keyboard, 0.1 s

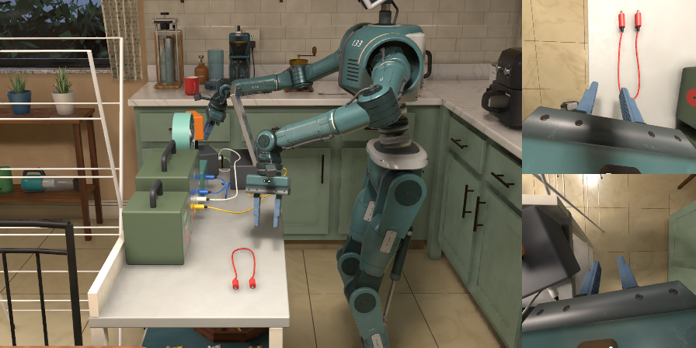R -226 584 2262, -41 91 10, -17 -18 97, 30. L 12 596 1398, -6 94 -32, -98 1 20, 40. Base. Camera 1494, 0 31 95, 100 0 0

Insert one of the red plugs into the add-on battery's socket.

L> a4 f7 s25 k2 q3
